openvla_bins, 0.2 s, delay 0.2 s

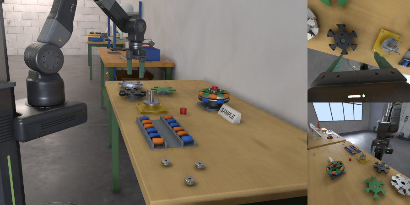R -91 -142 1385, -4 96 26, 60 23 -77, 96. Base. Camera 388, 3 -96 -27

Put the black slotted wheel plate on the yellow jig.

122 142 155 129 134 130 223 128 128 128
